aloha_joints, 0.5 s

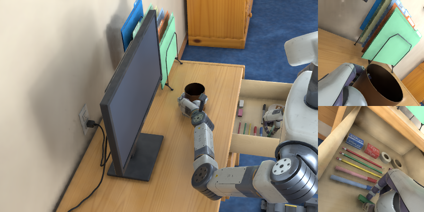R joints -55 22 27 117 42 -33 -8, 225 -435 27, 3 0 -100, 99 -13 3, 0, tips 15 35 125, 16 56 126, 6 44 65, -10 42 58, -22 41 53. L joints 49 -11 -80 60 -14 -18 142, 545 -344 225, -3 -95 -31, -100 3 0, 80, tips 16 0 124, 21 -95 125, 4 -95 125, -13 -95 122, -28 -93 108. Torso joints 602. Base. Camera 53 978 1429, 34 -67 -66, -92 -39 -8
[0.860, -0.190, -1.397, 1.051, -0.243, -0.317, 2.482, 0.84, 0.016, 0.000, 0.124, 0.021, -0.095, 0.125, 0.004, -0.095, 0.125, -0.013, -0.095, 0.122, -0.028, -0.093, 0.108, -0.959, 0.387, 0.470, 2.047, 0.731, -0.580, -0.138, 0.00, 0.015, 0.035, 0.125, 0.016, 0.056, 0.126, 0.006, 0.044, 0.065, -0.010, 0.042, 0.058, -0.022, 0.041, 0.053, 0.602, 0.000, 0.000, 0.000]

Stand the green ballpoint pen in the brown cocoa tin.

[0.860, -0.191, -1.396, 1.050, -0.243, -0.316, 2.482, 0.68, 0.017, -0.044, 0.117, 0.021, -0.070, 0.126, 0.005, -0.081, 0.125, -0.012, -0.087, 0.122, -0.028, -0.092, 0.108, -1.000, 0.394, 0.521, 2.126, 0.743, -0.629, -0.105, 0.00, 0.016, 0.042, 0.123, 0.017, 0.049, 0.124, 0.006, 0.044, 0.065, -0.010, 0.042, 0.058, -0.021, 0.040, 0.054, 0.602, 0.000, 0.000, 0.000]
